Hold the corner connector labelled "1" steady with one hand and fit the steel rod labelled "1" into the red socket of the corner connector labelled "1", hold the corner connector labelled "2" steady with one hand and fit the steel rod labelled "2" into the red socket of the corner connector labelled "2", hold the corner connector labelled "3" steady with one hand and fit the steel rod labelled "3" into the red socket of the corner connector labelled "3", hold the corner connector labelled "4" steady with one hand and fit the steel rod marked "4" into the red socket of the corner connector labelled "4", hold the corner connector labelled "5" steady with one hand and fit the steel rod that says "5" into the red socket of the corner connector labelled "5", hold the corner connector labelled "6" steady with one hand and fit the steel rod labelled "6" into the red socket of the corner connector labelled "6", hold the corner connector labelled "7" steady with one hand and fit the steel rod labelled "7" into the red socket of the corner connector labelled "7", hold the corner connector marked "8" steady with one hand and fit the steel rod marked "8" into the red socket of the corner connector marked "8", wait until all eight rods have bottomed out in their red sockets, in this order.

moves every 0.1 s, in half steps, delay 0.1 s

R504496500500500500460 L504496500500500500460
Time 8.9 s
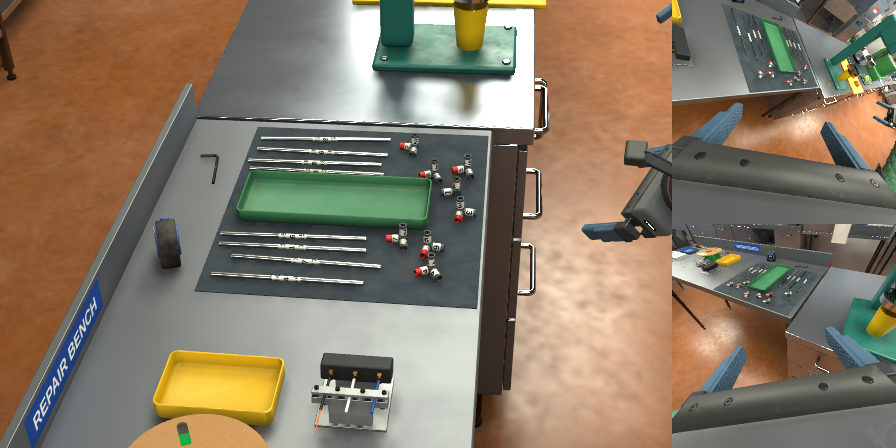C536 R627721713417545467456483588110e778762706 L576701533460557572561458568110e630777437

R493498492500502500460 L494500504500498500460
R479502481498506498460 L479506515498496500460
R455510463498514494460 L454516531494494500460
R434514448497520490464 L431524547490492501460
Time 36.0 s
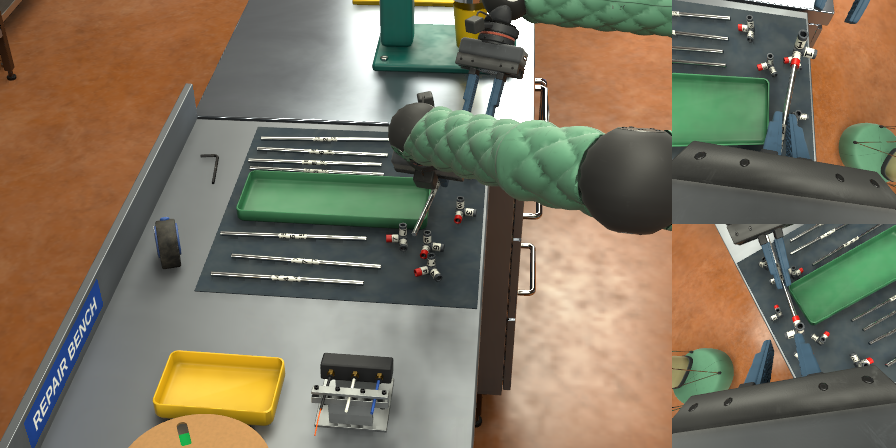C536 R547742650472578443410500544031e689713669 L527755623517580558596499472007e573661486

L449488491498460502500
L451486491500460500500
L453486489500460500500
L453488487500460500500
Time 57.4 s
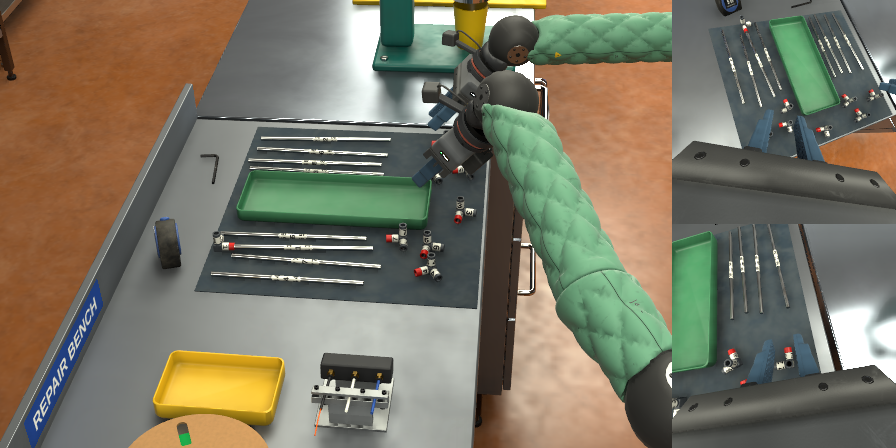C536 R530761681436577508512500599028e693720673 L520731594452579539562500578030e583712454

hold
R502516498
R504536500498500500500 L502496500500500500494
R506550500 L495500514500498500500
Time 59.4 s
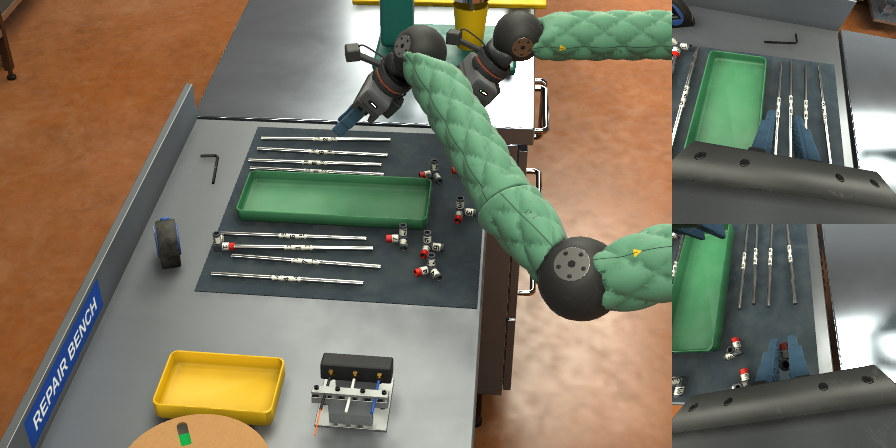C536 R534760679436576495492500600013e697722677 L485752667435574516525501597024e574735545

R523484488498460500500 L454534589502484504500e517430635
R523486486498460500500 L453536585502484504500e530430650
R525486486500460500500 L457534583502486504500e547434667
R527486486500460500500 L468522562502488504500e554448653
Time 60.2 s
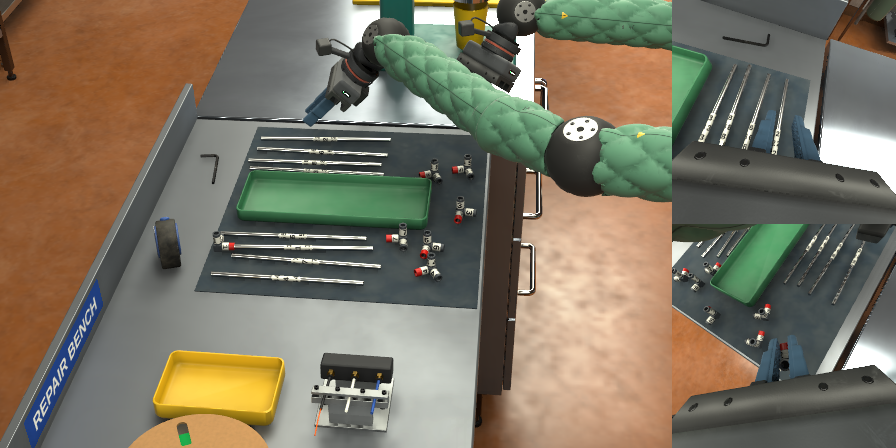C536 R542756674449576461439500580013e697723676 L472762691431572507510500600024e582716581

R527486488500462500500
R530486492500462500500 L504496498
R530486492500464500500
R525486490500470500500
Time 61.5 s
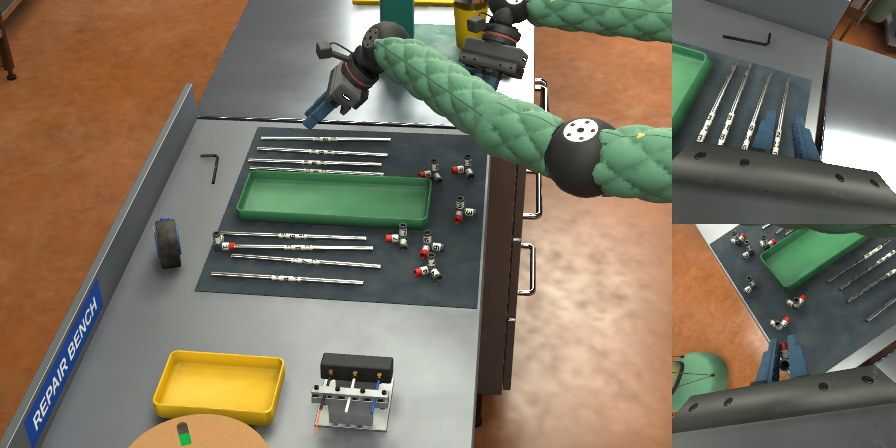C536 R549753672466576445415500553013e693718672 L471766691431572507510500600024e582718582

L504544498
L506528498
L506506496
hold
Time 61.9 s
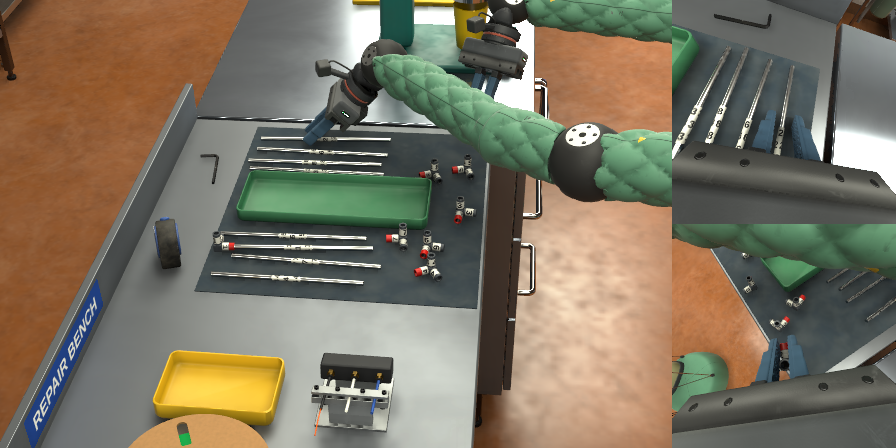C536 R549753672466576445415500553013e693718672 L471773691431572507510500600024e584720583

hold
L506498496500500500476
hold
hold
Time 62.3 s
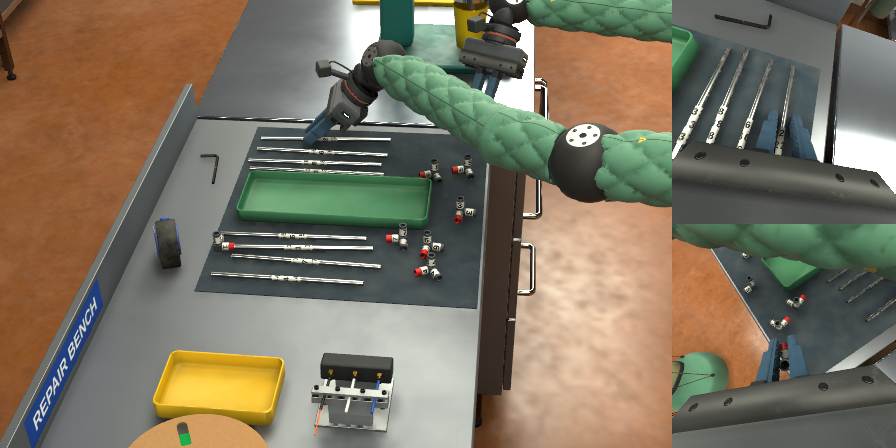C536 R549753672466576445415500553013e692718672 L471773691431572507510500600007e584721583

L504498498
hold
hold
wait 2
L504494498
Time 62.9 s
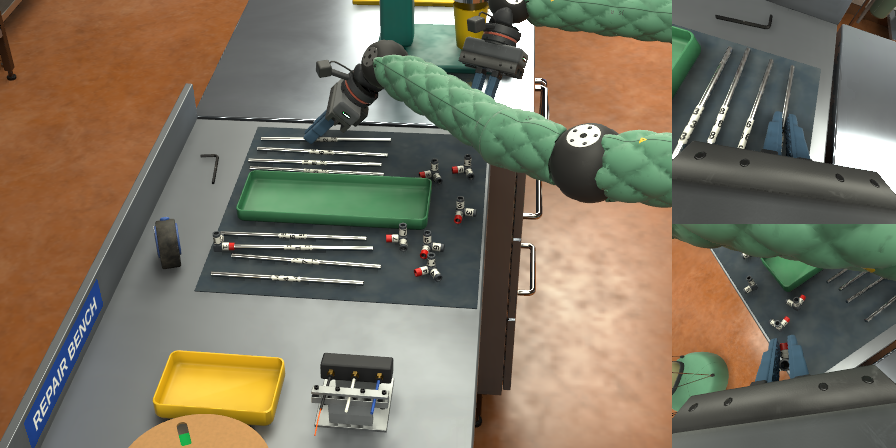C536 R549753672466576445415500553013e692718672 L471773691431572507510500600007e584721583

L504478498
L506458498500502500500
L514434493500510500500
L521422485502518500500
L528436476502528500500
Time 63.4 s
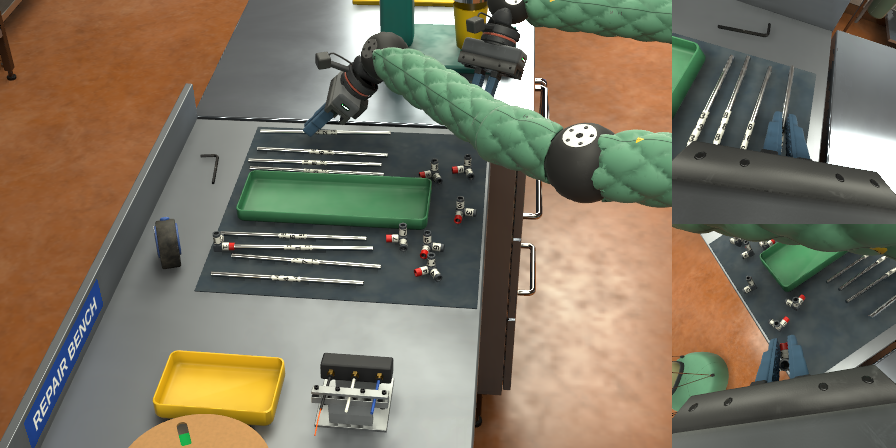C536 R549753672466576445415501553013e693718672 L472765690431572510514500599007e579718574

L536456474502536500500
L538474473500538500500
L540480473500540500500
L542484475500542500500
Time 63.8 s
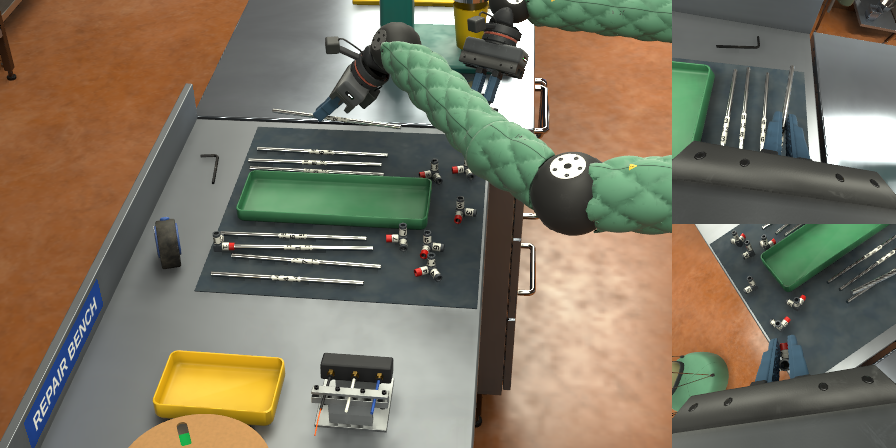C536 R549753672466576445415500553013e693718672 L479757685436572526537500593007e571719554

L540482473500540500500
L540480473500540498500
R508494499 L542482471500540498500
L544484469500542498500
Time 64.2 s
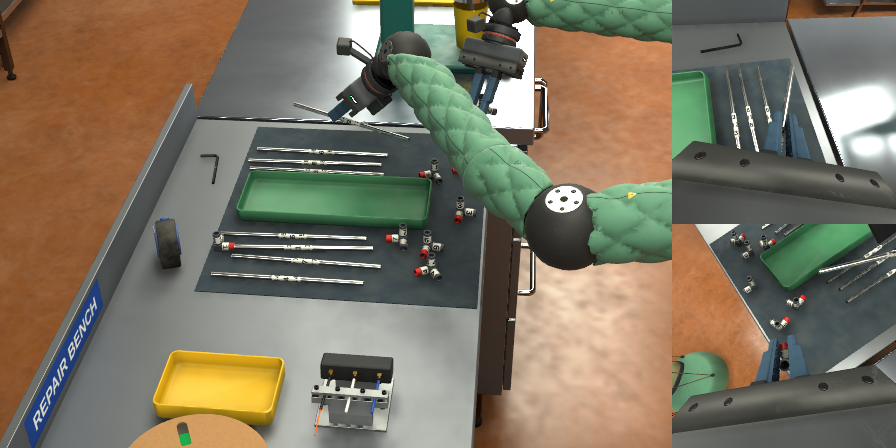C536 R549753672466576445415500553013e693718672 L487754679446572543562500579007e568719537

R506496500 L544486471500540500500
L544486469502540500500
L544488469502540500500
L544488469500542500500
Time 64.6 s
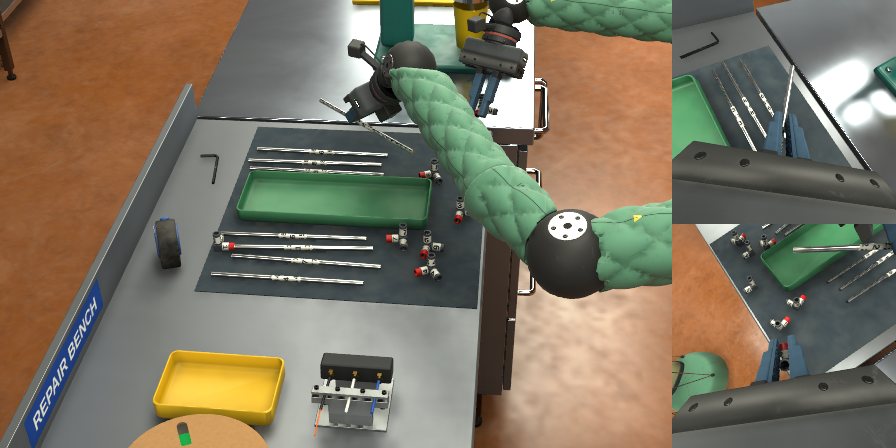C536 R549753672466576445415500553013e693718672 L494752674457572555579500561007e567719526

L546490469500542500500
L546492467500542498500
L546492467500540498500
L544492467500540500500
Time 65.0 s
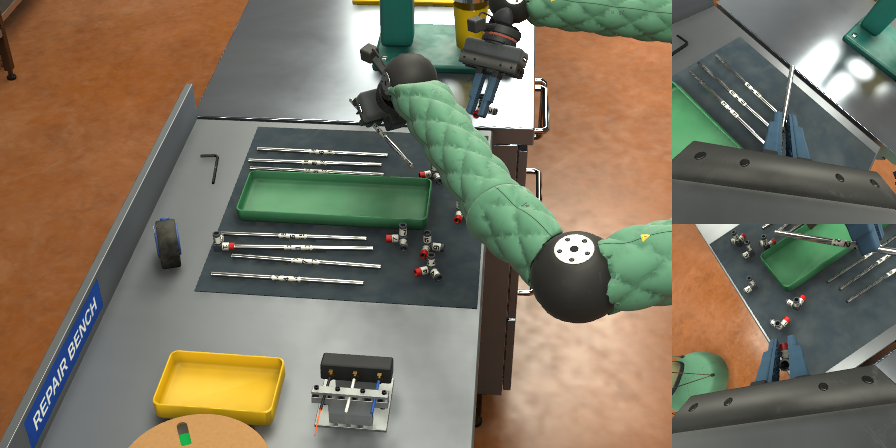C536 R549753672466576445415500553013e693718672 L504751667477572565594500533007e567719513

L546494467500540500500
L546496467500540500500
L546498467500542498500
L546500465500542498500
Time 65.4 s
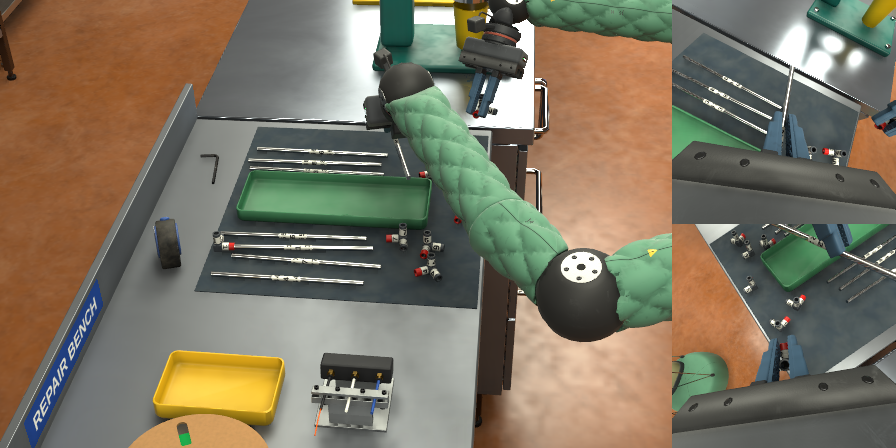C536 R549753672466576445415500553013e693718672 L512751661493572569600500509007e568719507

L544498467500540500500
L544500465500540500500
L546500463500540500500
L546498463500540498500
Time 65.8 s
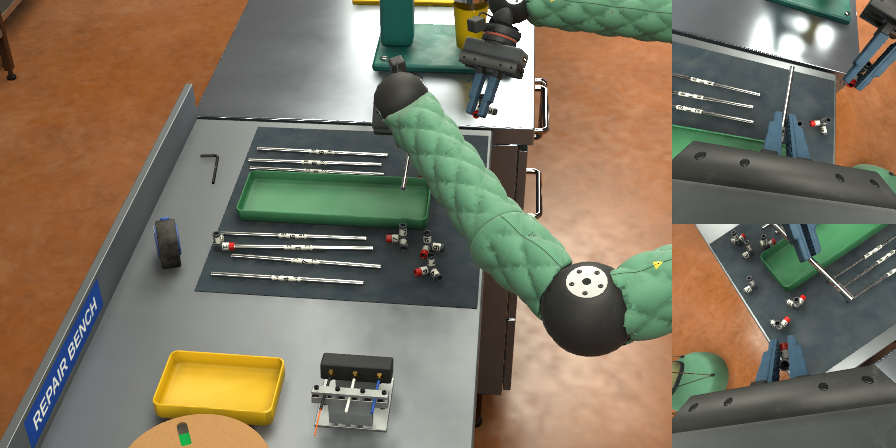C536 R549753672466576445415500553013e693718672 L521752653516572567597500477007e569721501

L546500467500540498500
L549500479500536500500e499510518
L548500493500530500500e498508526
L539496509500520500500
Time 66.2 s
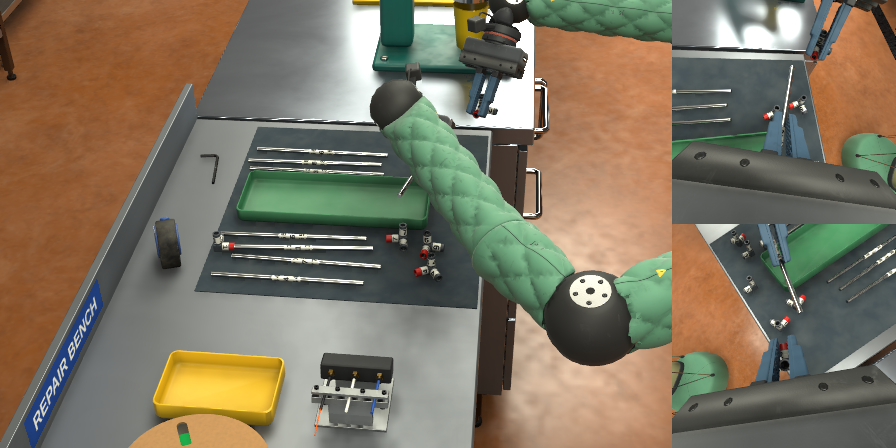C536 R549753672466576445415500553013e693719672 L530752647533572561588500453007e569721500

L531496518
L521496519500504500500
L513496509
hold
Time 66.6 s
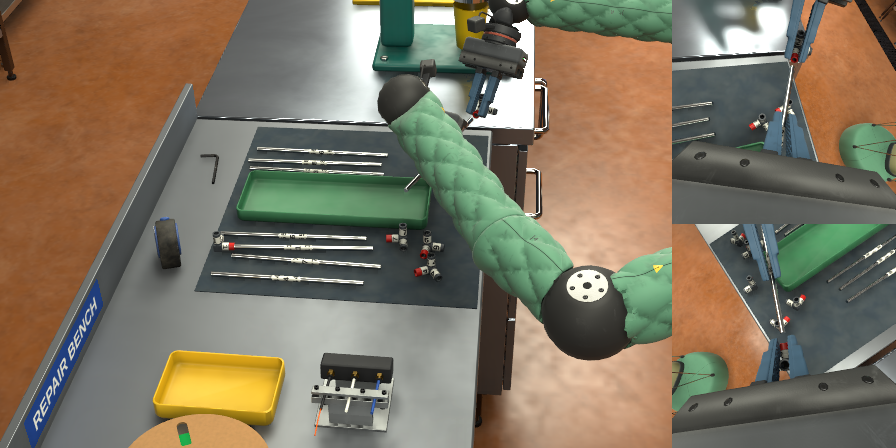C536 R549753672466576445415500553013e693718672 L535752650537572559585500447007e568722503

hold
L502496500
hold
hold
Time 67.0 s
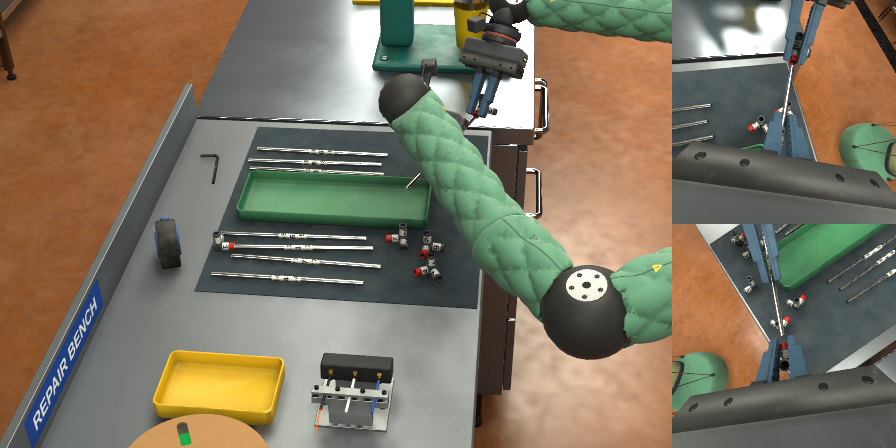C536 R549753672466576445415500553013e693718672 L536752650537572559585500447007e568722503

hold
L504496500
L506496502
L508496505
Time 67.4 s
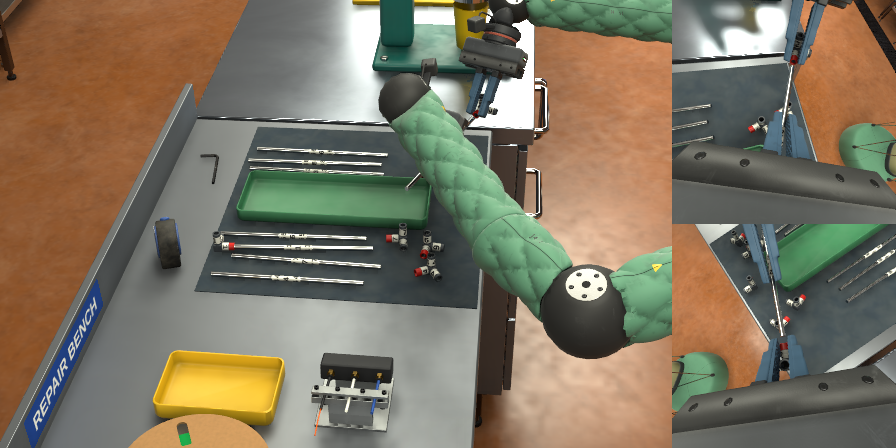C536 R549753672466576445415500553013e693718672 L536752651537572559585500447007e568722503

L509496509
L509494511
L509494511
L511494509498498502500
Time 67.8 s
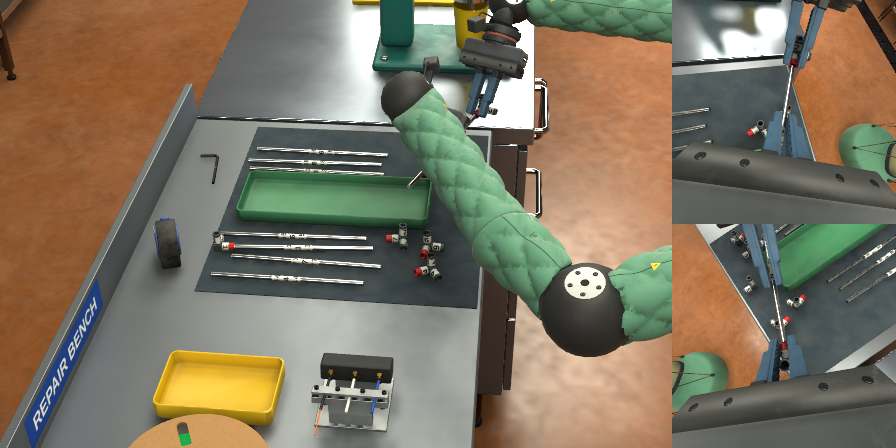C536 R549753672466576445415500553013e693718672 L537752653537572559585499447007e568723505

L511496509
L511496509
L511496509
L511496511
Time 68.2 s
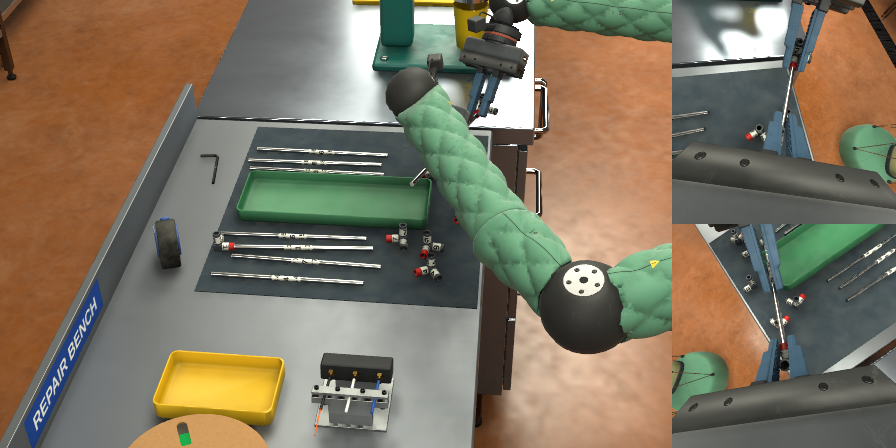C536 R549753672466576445415500553013e693718673 L538753654536573558585500448007e568722506

L511496513
L513496515
L513494513
R506494498500500500500 L504496498500500500500
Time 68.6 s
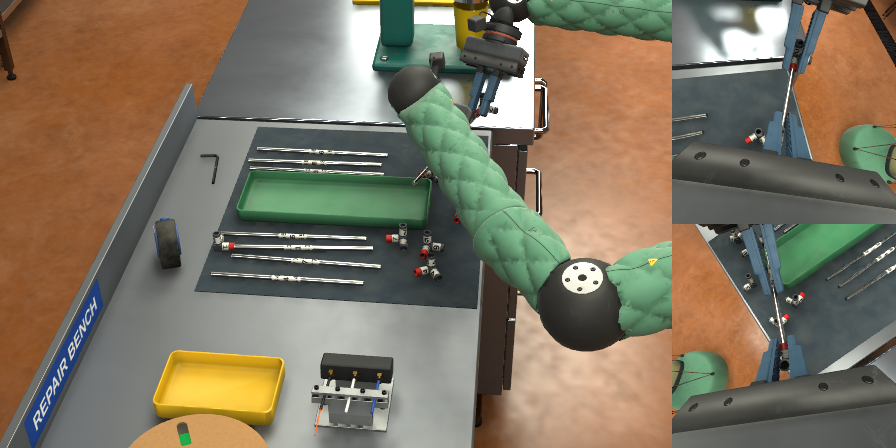C536 R550753673466577446415501553013e693718673 L539753656536574558585500448007e568723507

R506494498 L502494496
L500496496502500500500
hold
hold
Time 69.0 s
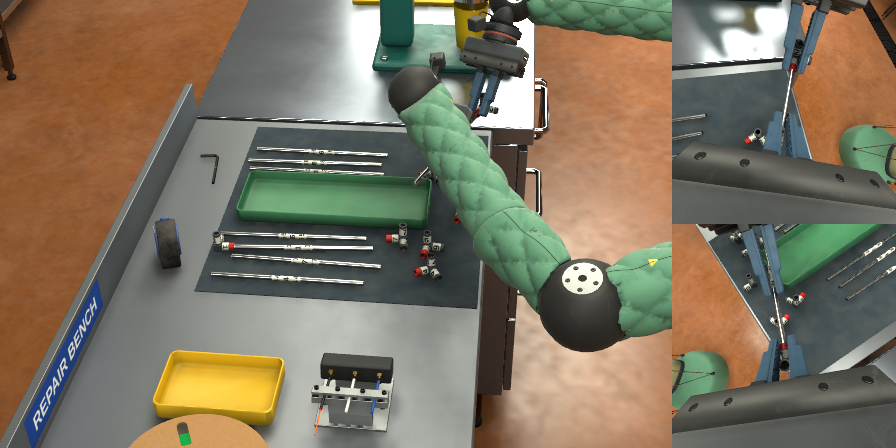C536 R550753673466577445415501553013e693718673 L539753656536573558585500447007e568723507

L502494498
L502494498500500500515
L504494500502500500513
hold
L504502500500500500500
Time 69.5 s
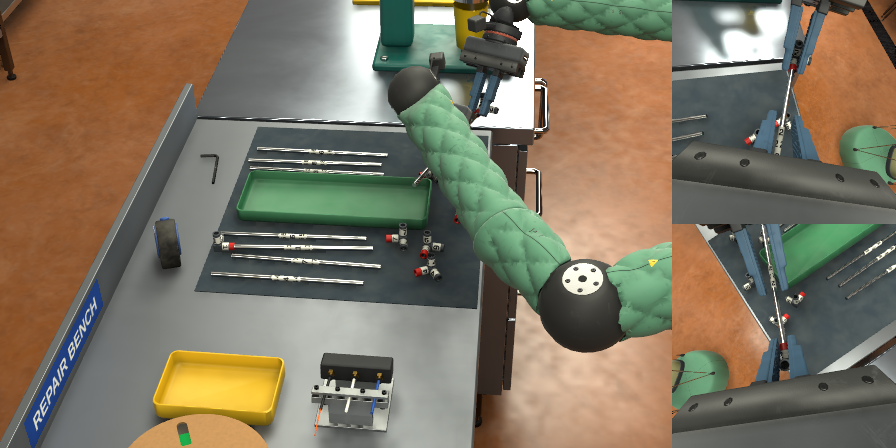C536 R550753673467577446415501553013e693718673 L539753656536572559585500447022e568723507

L502508496
L502510496
L502504498
R506494498498500502500 L502500500
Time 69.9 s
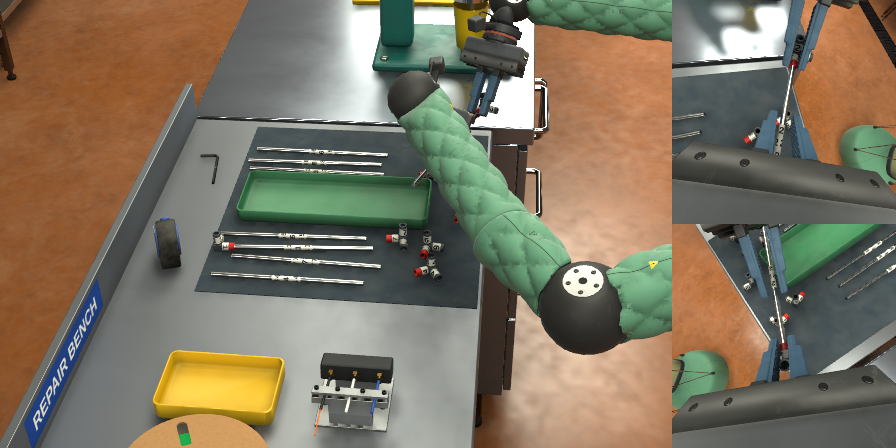C536 R550753673467577446415501553013e693718673 L539755656536573558585500447020e568724506

L502498500500500500480
hold
hold
hold
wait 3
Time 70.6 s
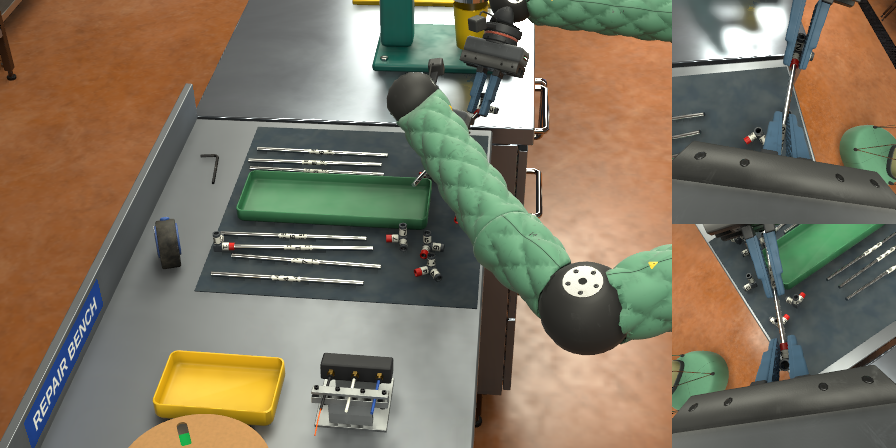C536 R550753673466577445415501553013e693718673 L539755656537573558585500447007e568724507

L509494507
L515494517
L520492525
L524494528
L524494528
